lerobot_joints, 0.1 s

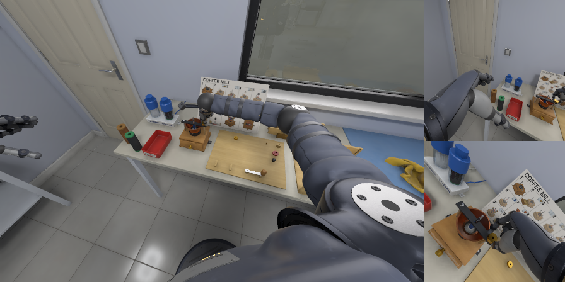R joints 71 37 -79 82 41 -72 71, 670 -227 161, 0 1 -100, 94 -34 0, 3, tips 2 34 125, 26 59 126, 7 45 70, -10 42 61, -22 41 56. L joints 21 55 9 115 79 -62 39, 542 296 401, 28 -70 -65, -95 -12 -28, 96, tips 15 12 123, 21 -106 124, 4 -106 125, -13 -107 122, -28 -104 102. Torso joints 784. Base. Head -24 49. Camera 121 -31 672, 60 -27 -75, -41 -91 0
{"right_j1.pos": 70.8, "right_j2.pos": 37.1, "right_j3.pos": -79.2, "right_j4.pos": 82.3, "right_j5.pos": 40.5, "right_j6.pos": -72.0, "right_j7.pos": 70.8, "right_grip.pos": 3, "right_thumb_x.pos": 2.2, "right_thumb_y.pos": 34.2, "right_thumb_z.pos": 124.6, "right_index_x.pos": 26.3, "right_index_y.pos": 59.2, "right_index_z.pos": 125.6, "right_middle_x.pos": 6.5, "right_middle_y.pos": 44.8, "right_middle_z.pos": 69.5, "right_ring_x.pos": -9.7, "right_ring_y.pos": 42.2, "right_ring_z.pos": 61.3, "right_little_x.pos": -22.0, "right_little_y.pos": 40.9, "right_little_z.pos": 55.6, "left_j1.pos": 20.7, "left_j2.pos": 54.5, "left_j3.pos": 8.5, "left_j4.pos": 114.6, "left_j5.pos": 78.9, "left_j6.pos": -61.8, "left_j7.pos": 38.8, "left_grip.pos": 100, "left_thumb_x.pos": 15.0, "left_thumb_y.pos": 12.0, "left_thumb_z.pos": 123.1, "left_index_x.pos": 21.1, "left_index_y.pos": -105.6, "left_index_z.pos": 124.2, "left_middle_x.pos": 4.0, "left_middle_y.pos": -106.2, "left_middle_z.pos": 125.3, "left_ring_x.pos": -12.6, "left_ring_y.pos": -106.9, "left_ring_z.pos": 121.5, "left_little_x.pos": -28.1, "left_little_y.pos": -104.4, "left_little_z.pos": 102.2, "t1.pos": 783.6, "forward.pos": 0.0, "left.pos": 0.0, "turn_left.pos": 0.0, "pan.pos": -23.9, "tilt.pos": 48.9}

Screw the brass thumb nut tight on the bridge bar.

{"right_j1.pos": 70.8, "right_j2.pos": 37.1, "right_j3.pos": -79.2, "right_j4.pos": 82.3, "right_j5.pos": 40.5, "right_j6.pos": -72.0, "right_j7.pos": 70.9, "right_grip.pos": 0, "right_thumb_x.pos": 14.2, "right_thumb_y.pos": 40.2, "right_thumb_z.pos": 122.6, "right_index_x.pos": 20.3, "right_index_y.pos": 53.2, "right_index_z.pos": 122.6, "right_middle_x.pos": 6.5, "right_middle_y.pos": 44.8, "right_middle_z.pos": 69.6, "right_ring_x.pos": -9.8, "right_ring_y.pos": 42.1, "right_ring_z.pos": 61.4, "right_little_x.pos": -21.6, "right_little_y.pos": 41.0, "right_little_z.pos": 54.9, "left_j1.pos": 20.7, "left_j2.pos": 54.5, "left_j3.pos": 8.6, "left_j4.pos": 114.6, "left_j5.pos": 78.9, "left_j6.pos": -61.8, "left_j7.pos": 38.8, "left_grip.pos": 100, "left_thumb_x.pos": 15.0, "left_thumb_y.pos": 12.0, "left_thumb_z.pos": 123.1, "left_index_x.pos": 21.1, "left_index_y.pos": -105.6, "left_index_z.pos": 124.2, "left_middle_x.pos": 4.0, "left_middle_y.pos": -106.2, "left_middle_z.pos": 125.3, "left_ring_x.pos": -12.6, "left_ring_y.pos": -106.9, "left_ring_z.pos": 121.5, "left_little_x.pos": -28.2, "left_little_y.pos": -104.4, "left_little_z.pos": 102.2, "t1.pos": 783.6, "forward.pos": 0.1, "left.pos": 0.0, "turn_left.pos": 0.0, "pan.pos": -23.9, "tilt.pos": 48.9}
